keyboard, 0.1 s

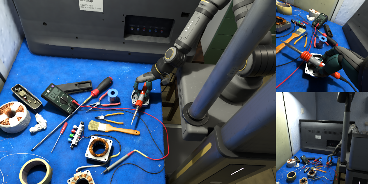R 95 771 498, 1 92 -39, -94 15 32, 16, tips 10 25 104, 16 54 105, 2 53 106. Camera 813, 8 83 55, 100 -10 0

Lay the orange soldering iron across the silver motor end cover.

> z2 thumb 0 -2 0 index 0 2 0 middle 0 2 0
